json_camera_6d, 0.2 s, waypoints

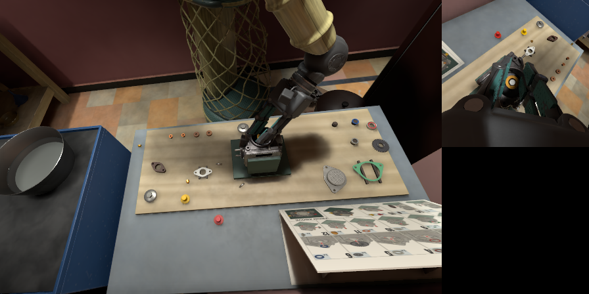R 110 -39 570, -52 70 49, -54 -71 45, 26. Camera 670, -10 -47 -87
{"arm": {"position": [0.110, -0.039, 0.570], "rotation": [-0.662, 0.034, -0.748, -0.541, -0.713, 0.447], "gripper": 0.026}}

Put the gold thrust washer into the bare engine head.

{"arm": {"position": [0.111, -0.036, 0.575], "rotation": [-0.663, 0.034, -0.748, -0.541, -0.712, 0.448], "gripper": 0.021}}
